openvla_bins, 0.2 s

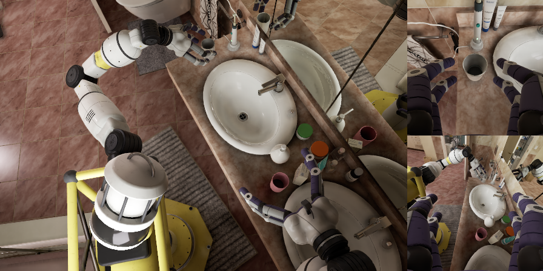R 240 138 1011, -36 -58 73, 84 -54 -1, 202, tips 29 -117 235, 29 116 235, -29 116 235, -29 -116 235. L 0 -458 1606, 70 -2 71, 39 85 -36, 114, tips 29 71 235, 29 -69 235, -29 -69 235, -29 69 235. Camera 2204, -7 -36 -93

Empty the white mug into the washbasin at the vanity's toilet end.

128 128 128 128 128 128 255 128 128 128 128 128 128 128 128 128 128 128 128 135 128 135 128 128 128 134 128 126 128 128 130 128 128 130 128 128 126 128
